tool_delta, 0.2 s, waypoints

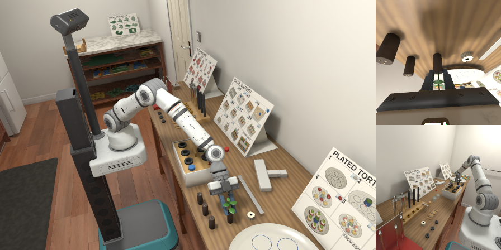R 80 861 775, 17 74 -65, 96 1 26, 22. Base. Camera 920, -5 51 86, 100 10 0

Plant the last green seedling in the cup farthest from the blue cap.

R489500485500500500495
